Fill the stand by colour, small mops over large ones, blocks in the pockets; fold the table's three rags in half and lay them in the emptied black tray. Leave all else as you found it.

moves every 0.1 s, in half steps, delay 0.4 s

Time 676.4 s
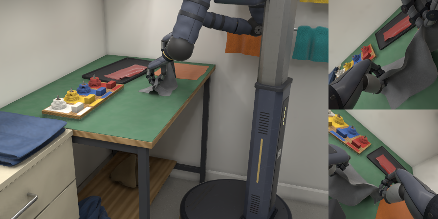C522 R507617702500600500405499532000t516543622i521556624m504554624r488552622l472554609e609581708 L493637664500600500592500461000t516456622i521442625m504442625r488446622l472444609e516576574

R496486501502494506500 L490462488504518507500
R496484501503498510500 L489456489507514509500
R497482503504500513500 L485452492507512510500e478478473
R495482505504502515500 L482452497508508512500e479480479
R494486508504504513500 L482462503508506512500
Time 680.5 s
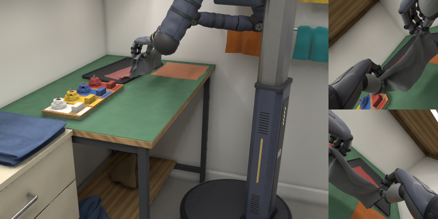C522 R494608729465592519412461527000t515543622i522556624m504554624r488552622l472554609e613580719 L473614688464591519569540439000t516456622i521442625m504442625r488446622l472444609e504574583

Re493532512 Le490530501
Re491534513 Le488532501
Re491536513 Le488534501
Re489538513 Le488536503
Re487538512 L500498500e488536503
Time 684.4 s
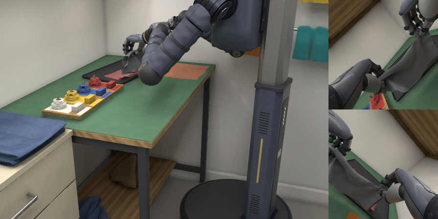C522 R482608738462590520414457527000t515543622i522556624m504554624r488552622l472554609e592613733 L461613697460590520567543439000t516456622i521442625m504442625r488446622l472444609e489605595

R441502548504500507500 L439500548504502507500
R438502553505500509500 L437502551504500507500
R436504553505500509500 L436502553505500509500e491478550
R439506555504500507500 L439506555504500507500e494474552
R442508552504500507500 L442506552504500507500e496476553
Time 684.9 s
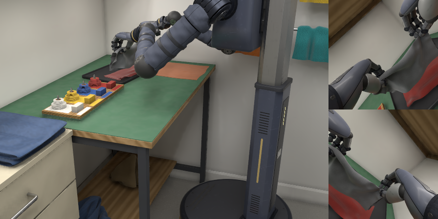C522 R467608751457588522416452526000t515543622i522556624m504554624r488552622l472554609e581610736 L445613710456587523564548440000t516456622i521442625m504442625r488446622l472444609e485601604

R448508544504500507500 L448506544504500507500e501480549
R456508537502500506500 L456508537504500507500e504482545
R464506529502500506500 L465508531504500505500
R473508522504500505500 L473508522504500505500
R480510516504502505500 L477508515
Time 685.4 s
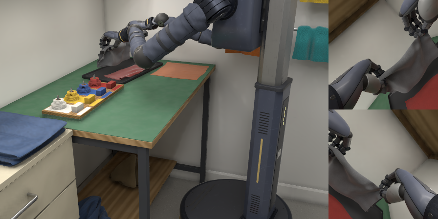C522 R450609765451584526420446524000t515543622i522556624m504555624r488552622l472554609e570603738 L428614724451583526560554441000t516456622i521442625m504442625r488446622l472444609e483595618

R482510511 L480512512501500504500
R484518509501500502500 L484518509
R486526508 L486524508501500502500
R489530505501500502500 L489530505502500501500
R492530502501500504500 L495530504
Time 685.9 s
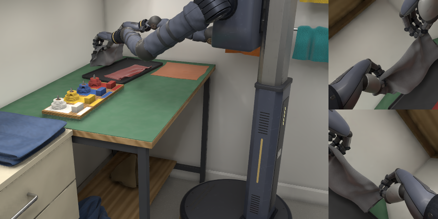C522 R440611773448581528422442523000t515543622i522556624m504555624r488552622l472554609e562598738 L419616732447580528558558442000t516456622i521442625m504442625r488446622l472444609e485591628

R498530501 L500530500501500502500
R504526499 L504526499
R508524498 L505524496
R507524496 L507524496
R509522493 L509522495
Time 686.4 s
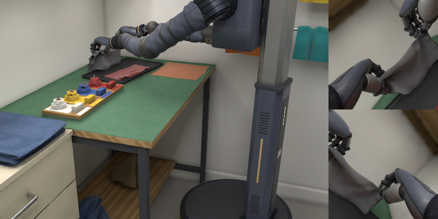C522 R437618775446579528423440523000t515543622i522556624m504555624r488552622l472554609e559598736 L415623734446579528557559443000t516456622i521442625m504442625r488446622l472444609e487590633

R512520492 L510520493
R516518491 L514518492
R518516491 L516516491
R520510490 L516512491
R522508490 L518508489
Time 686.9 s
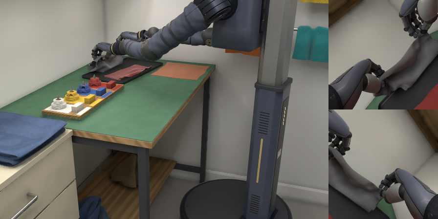C522 R438625774446579528424440523000t515543622i522556624m504555624r488552622l472554609e560600734 L417629733446579529556560443000t516456622i521442625m504442625r488446622l472444609e490593633

R524506489 L521506488
R525504487 L524504489e500514477
R527504486 L523502487e498512478
R527502486 L523502487
R525504487 L523504487
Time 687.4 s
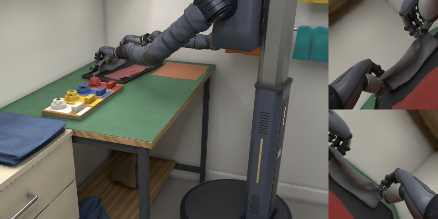C522 R443629772446579528424440523000t515543622i522556624m504555624r488552622l472554609e565605732 L421633731446579529556560443000t516456622i521442625m504442625r488446622l472444609e491597629

R525506487 L522504490
R523508487 L518506491
R522510490502500499500 L516506491501500502500
R522514490 L516508491
R521516488501500502500 L516510491
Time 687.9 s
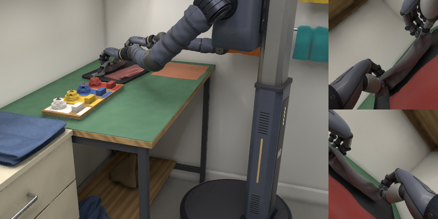C522 R450630768446579528424440523000t515543622i522556624m504555624r488552622l472554609e573610730 L427634728446579529557560443000t516456622i521442625m504442625r488446622l472444609e492601623

R520516488 L515510494501500502500
R518518491501500502500 L515512494
R516516491 L513512494502500501500
R516518491501500502500 L512510492
R516518491502500501500 L513510494501500502500
